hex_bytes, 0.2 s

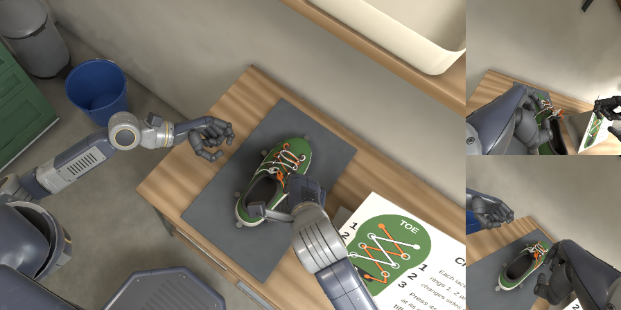R 155 774 206, -15 99 5, 30 0 95, 10, tips 18 29 106, 18 65 108, 6 43 74, -10 41 66, -21 39 60. L 37 809 331, 78 34 -53, -54 -6 -84, 10, tips 18 -30 106, 18 -65 108, 6 -44 74, -10 -40 66, -21 -39 60. Base. Camera 1011, 6 93 37, 100 -6 0

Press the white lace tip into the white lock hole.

7E26E77627FE80A7D4E498008008008008008008008008008008008008008008008068926B78086D5833E5C800800800800800800800800800800800800800800800800800800
